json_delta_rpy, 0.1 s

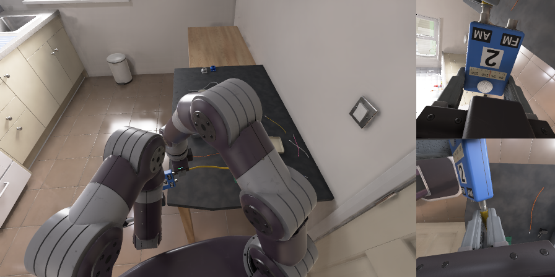R 415 -24 209, 7 0 -100, 100 3 7, 11. L 401 90 183, 90 -3 -43, -43 -7 -90, 64. Base. Camera 18 -20 833, 63 -17 -75, -26 -97 0

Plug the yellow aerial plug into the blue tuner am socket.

{"right": {"grip": 0.00}, "left": {"grip": 0.58}}
